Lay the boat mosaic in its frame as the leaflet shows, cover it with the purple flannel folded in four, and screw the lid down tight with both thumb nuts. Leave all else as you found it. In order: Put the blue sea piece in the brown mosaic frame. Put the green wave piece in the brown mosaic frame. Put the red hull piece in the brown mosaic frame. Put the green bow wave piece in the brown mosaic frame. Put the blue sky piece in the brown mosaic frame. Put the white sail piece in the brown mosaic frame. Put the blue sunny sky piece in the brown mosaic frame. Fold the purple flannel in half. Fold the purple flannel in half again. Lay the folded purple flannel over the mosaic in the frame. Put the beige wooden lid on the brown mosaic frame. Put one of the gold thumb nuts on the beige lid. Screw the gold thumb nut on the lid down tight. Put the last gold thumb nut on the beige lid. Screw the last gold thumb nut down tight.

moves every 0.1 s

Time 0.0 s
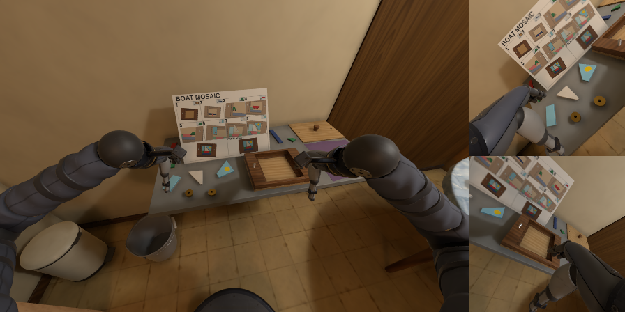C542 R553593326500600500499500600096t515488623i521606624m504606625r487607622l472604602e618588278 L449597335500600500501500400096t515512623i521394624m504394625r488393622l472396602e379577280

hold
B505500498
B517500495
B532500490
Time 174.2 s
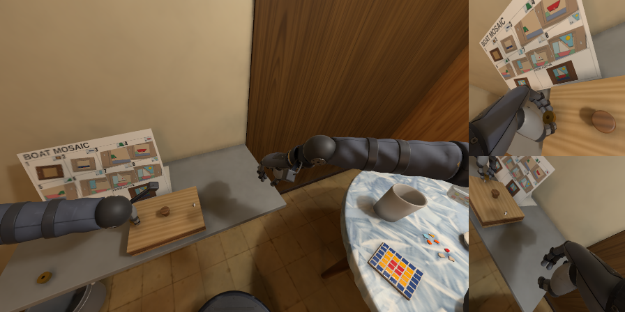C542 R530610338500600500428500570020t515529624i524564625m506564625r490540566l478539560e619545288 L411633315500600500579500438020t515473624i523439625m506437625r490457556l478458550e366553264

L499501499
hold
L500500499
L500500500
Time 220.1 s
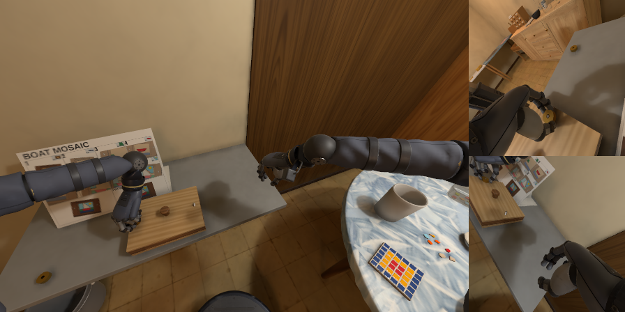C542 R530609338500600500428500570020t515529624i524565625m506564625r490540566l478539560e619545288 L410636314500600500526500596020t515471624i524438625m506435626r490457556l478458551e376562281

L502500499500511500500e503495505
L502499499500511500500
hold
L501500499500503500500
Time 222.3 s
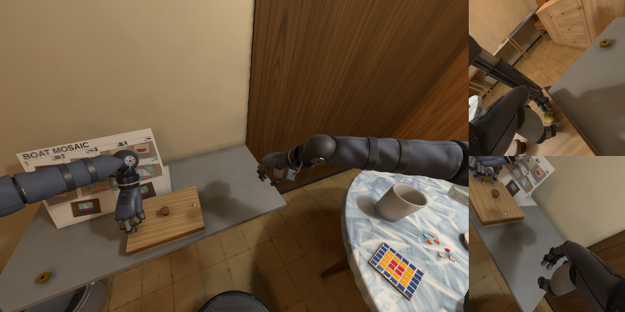C542 R530610338500600500428500570020t515529624i524565625m506564625r490540566l478539560e619545288 L411637314500600500478500598034t515478624i523429625m507429626r490460565l478461559e373562277

L500499500501447500500e484496471
L500499500501446500500
L500499500501447499500
L500500499500447499500
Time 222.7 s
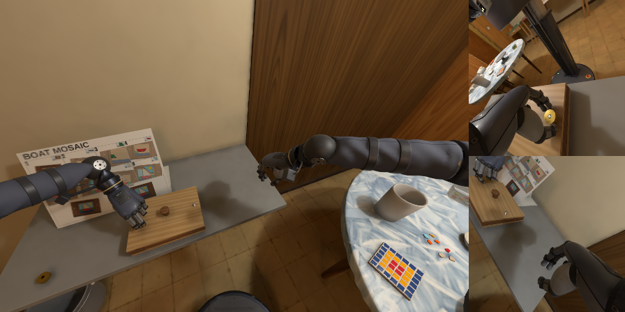C542 R530610338500600500428500570020t515529624i524564625m506564625r490540566l478539560e619545288 L411636314499600500414499551034t515478624i523429625m507429626r490460566l478461559e366561262

L500500499500447500500
L500500500501447500500
L501499500501449500500
L501499499501454500500
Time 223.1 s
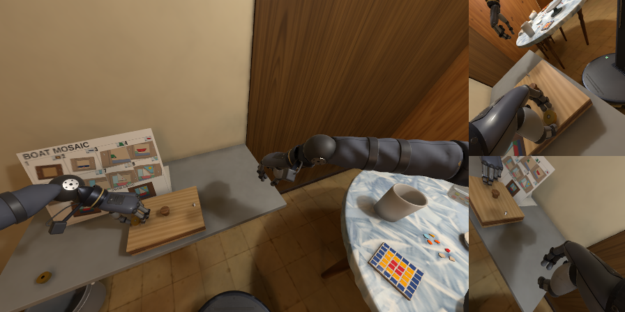C542 R530610338500600500428500570020t515529624i524564625m506564625r490540566l478539560e619545288 L411637314499600499403499474034t515478624i523429625m507429626r490460566l478461559e362557244

L500500499501458500500
L500500500501464500500
L501499500501470500500
L501500500501473500500
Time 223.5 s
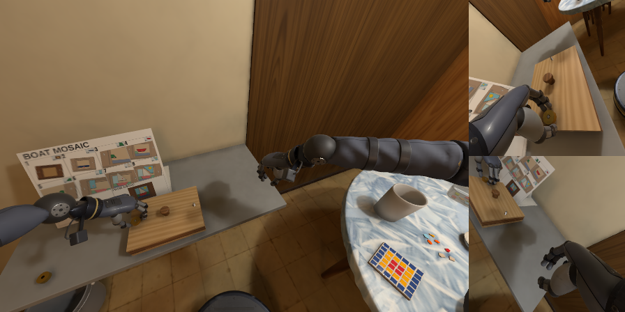C542 R530609338500600500428500570020t515529624i524564625m506564625r490540566l478539560e619545288 L411637314499600499428499431034t515478624i523429625m507429626r490460566l478461559e361555235

L501500500500474500500
L501500499500474499500
L501499500500473500500
L500500500500472500500
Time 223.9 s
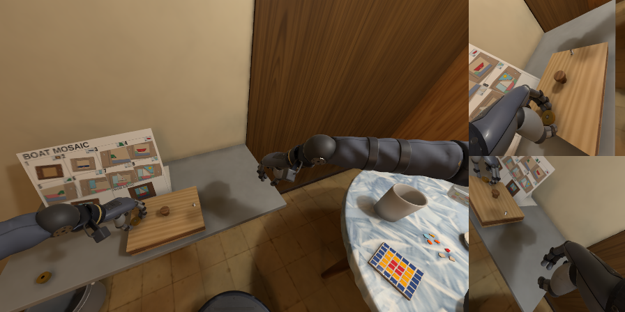C542 R530609338500600500428500570020t515529624i524564625m506564625r490540566l478539560e619545288 L412637314500600499466499406034t515478624i523429625m507429626r490460566l478461559e361554233

L500500501501471500500
L500500501500466500500
L500499501500460500500
L500499501500454501500e502512537
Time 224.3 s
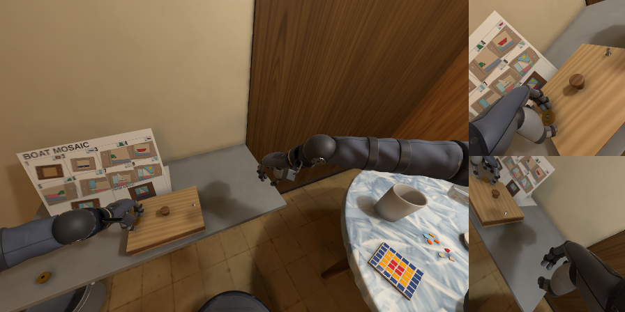C542 R530609338500600500428500570020t515529624i524564625m506564625r490540566l478539560e619545288 L411636314501600499517499401034t515478624i523429625m507429626r490460566l478461559e361556238

L500500501500450501500
L500500501500455501500e509512549
L500501500499465501500
L499500500499479501500
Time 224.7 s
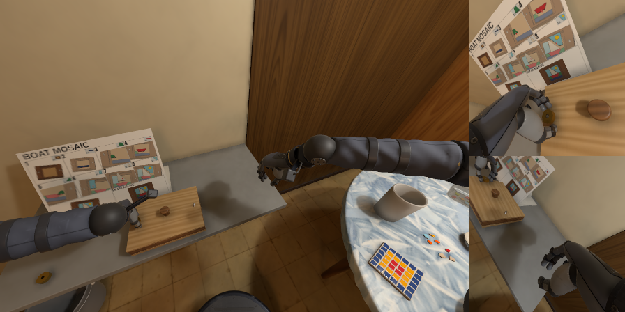C542 R530610338500600500428500570020t515529624i524564625m506564625r490540566l478539560e619545288 L411636315500600501573500432034t515478624i523429625m507429626r490460566l478461559e364562257

L500500499499491500500
hold
hold
hold
hold
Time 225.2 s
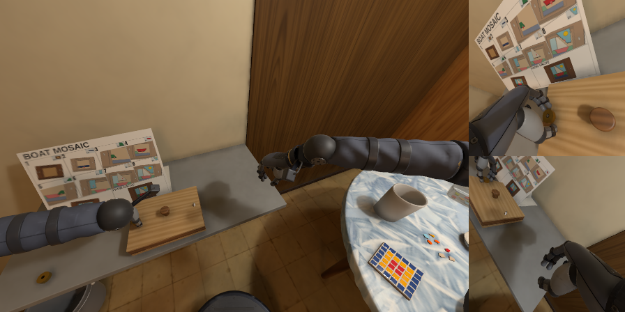C542 R530610338500600500428500570020t515529624i524564625m506564625r490540566l478539560e619545288 L411636315500600500578500438034t515478624i523429625m507429626r490460566l478461559e365562259

L500501500
L500501500
L500501500
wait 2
Lt500499500i500501500m500502500
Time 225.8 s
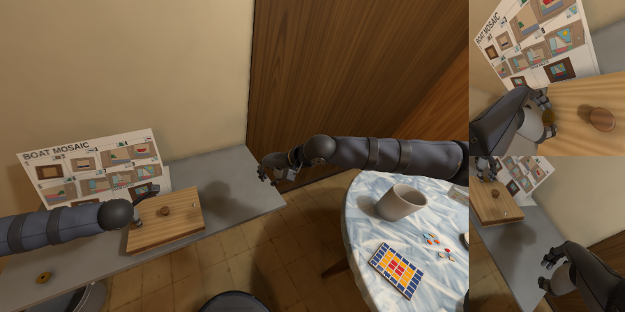C542 R530610338500600500428500570020t515529624i524564625m506564625r490540566l478539560e619545288 L411637315500600500578500438034t515478624i523429625m507429626r490460566l478461559e365562259

Lt500495500i500505500m500506500
hold
Lt500495500i500505500m500501500
Lt500496500i500505500m500500499
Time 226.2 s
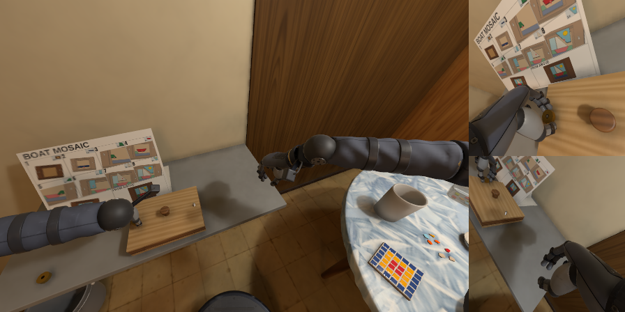C542 R530610338500600500428500570020t515529624i524564625m506564625r490540566l478539560e619545288 L411637315500600500578500438026t515473625i524434626m507431626r490460566l478461559e365562259

Lt499500500i500505500
Lt500495499i500503499m500505498
Lt501488497i499505498m499509498r500500498l501499498
Lt502483495i499507497m499511497r500500497
L501500499500503500500i499507498l501499497
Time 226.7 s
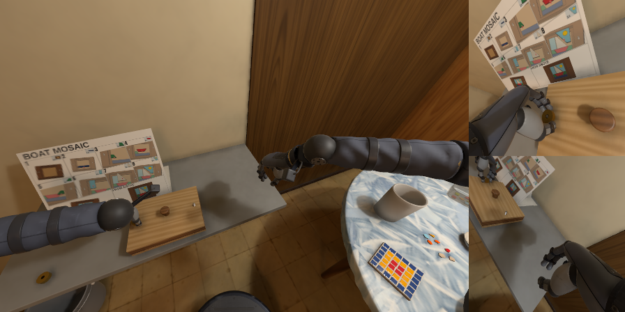C542 R530610338500600500428500570020t515529624i524564625m506564625r490540566l478539560e619545288 L411637315500600500578500437022t515471624i524436625m506433626r490460564l479460558e365562259

L501500499500507500500t502482495i499508498m500511497r500500497
L500499500500513500500t502481494i498509498m500512496r500500497l500500498
L500499500500519500500t502479493i498510497m500514495r500500497l500500498
L501500500500523500500t501478493r500500497l500500498
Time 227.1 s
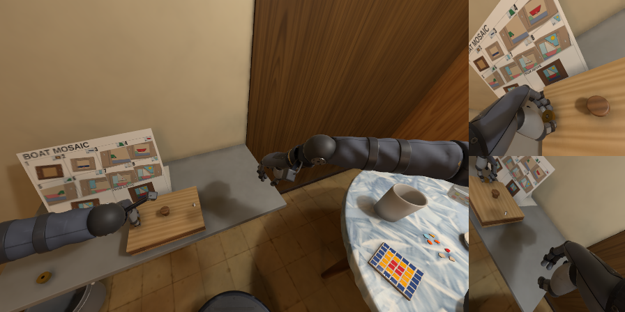C542 R530610338500600500428500570020t515529624i524564625m506564625r490540566l478539560e619545288 L411637315500600500565500424020t517471624i523437625m506434626r490460561l479460555e364561254

L501500500500524500500t499481494i499509497m500511496l500499498
L501499500501520500500t497484495i499507498m500509497r500499497l500499498
L500499500501515499500t496482494i499508497m500510496l500499498
L500499500500509499500t495480493i499509497m500511496l500499498
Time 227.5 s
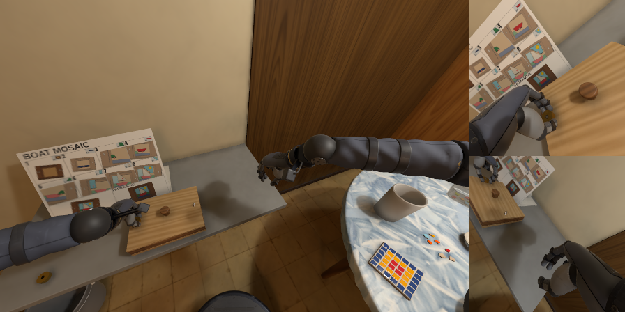C542 R530610338500600500428500570020t515529624i524564625m506564625r490540566l478539560e619545288 L412637315500600500538500407018t520470624i523438625m506435625r490459557l478459552e362558245

Lt495478492i499511496m500512495r499499499
Lt494478492
Lt493478492i498510497r500499499
Lr500498499
hold
Lt492478492i499510497
L500499499
hold
Lt491478492
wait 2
Lt495485495i499507498m500508497
Lt498496499i500502499m500502499
Lt500501500i500499500m500499500
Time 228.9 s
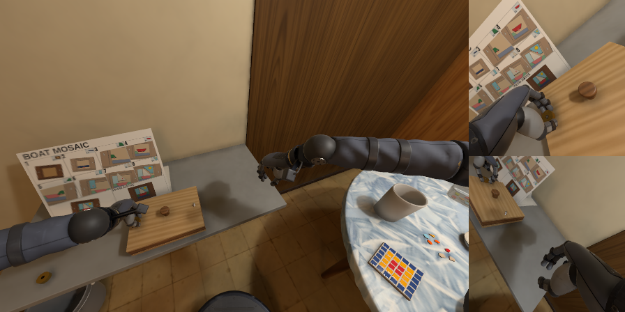C542 R530610338500600500428500570020t515529624i524564625m506564625r490540566l478539560e619545288 L411637314500600500537500407019t521470624i524437625m506434625r490457556l478458551e362558244

Lt499502500i500498500m500498500
Lt499503500i500497500m500497500
Lt499504500i500495500m500496500
Lt497508500i500492500m500493500r500500503l500500503
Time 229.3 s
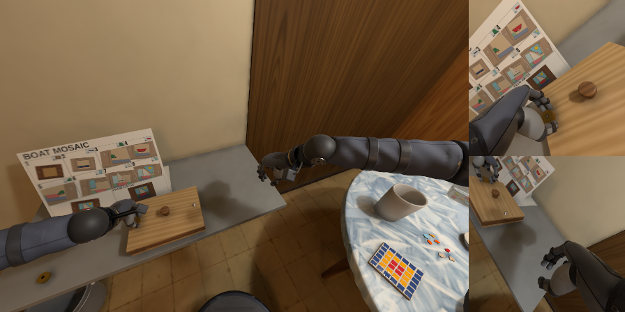C542 R530610338500600500428500570020t515529624i524564625m506564625r490540566l478539560e619545288 L411637314500600500537500407027t520474624i524433625m506430626r490457556l478458551e361558244

Lt496507500m501495500r500502506l501502505
Lr500502504l500501503
Lr500502505l501502504
L500499500t499500500r500501505l500501504
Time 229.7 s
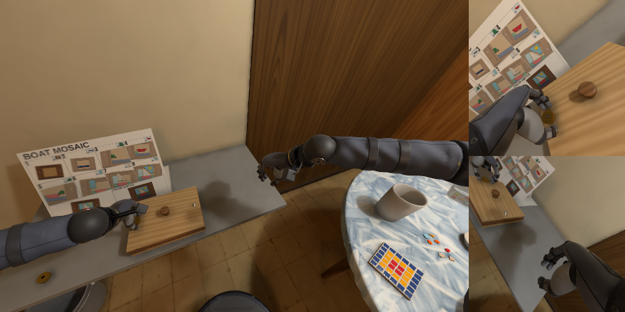C542 R530610338500600500428500570020t515529624i524564625m506564625r490540566l478539560e619545288 L411637314500600500537500407038t516480624i524427625m507426626r490459562l479460556e361558244

L500497500t499500500l501501503
L500493500l500500502
L500487500
L500482500
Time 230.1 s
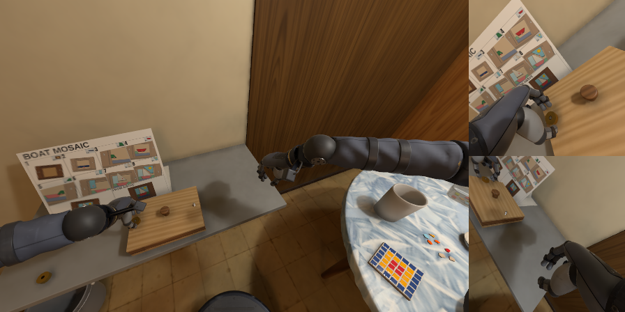C542 R530610338500600500428500570020t515529624i524564625m506564625r490540566l478539560e619545288 L411633315500600500537500407038t515480624i524427625m507426626r490460566l478461559e361557242

L501483500
L501487499
L500493500
hold
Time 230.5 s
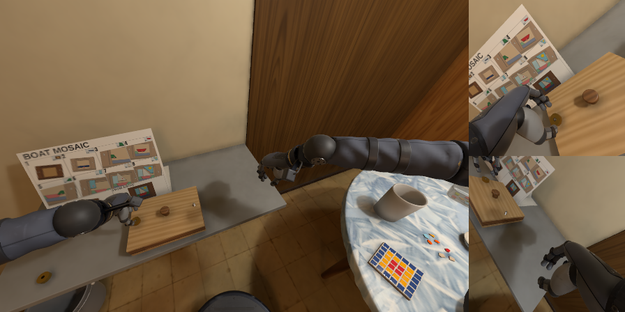C542 R530610338500600500428500570020t515529624i524564625m506564625r490540566l478539560e619545288 L412628315500600500537500407038t515480624i524427625m507426626r490460566l478461559e361556240

hold
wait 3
L500501500
hold
hold
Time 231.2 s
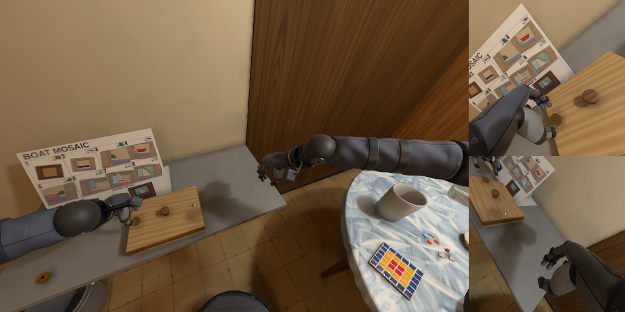C542 R530610338500600500428500570020t515529624i524564625m506564625r490540566l478539560e619545288 L412628315500600500537500407038t515480624i524427625m507426626r490460566l478461559e361556241

L499500499t500501500i500499500
L494500495500496500500t500506500i500493500m500494500
L486500490500492500500
L474500483500485500500
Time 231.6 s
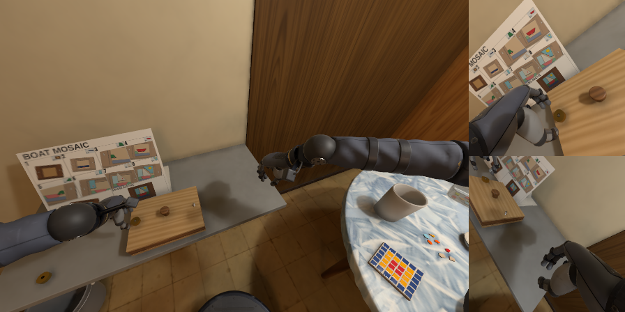C542 R530610338500600500428500570020t515529624i524565625m506564625r490540566l478539560e619545288 L408628312500600500542500409047t515484624i524422625m507422626r490460566l478461559e361556237

L463500476500478500500
L457500471500475501500e501494463
Re500501500 L454500469500473501500e504495461
L454500469500472500500e506496464
